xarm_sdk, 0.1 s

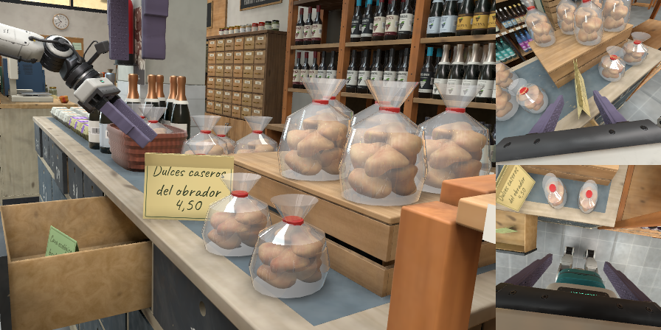R 301 43 1231, 0 0 -100, 0 -100 0, 128. L 453 454 1061, 65 -36 -67, -50 -87 -2, 74. Camera 137 -501 1205, 51 84 -19, 86 -51 5
right.set_servo_cartesian([301.5, 43.1, 1230.6, -179.9, -0.1, 0.0])
right.set_gripper_position(850)
left.set_servo_cartesian([452.7, 454.1, 1060.8, -178.4, -47.9, -31.0])
left.set_gripper_position(489)

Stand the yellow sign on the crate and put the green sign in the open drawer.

right.set_servo_cartesian([301.6, 43.5, 1230.6, -179.9, -0.1, 0.0])
left.set_servo_cartesian([457.0, 449.4, 1067.9, -179.7, -49.9, -29.0])
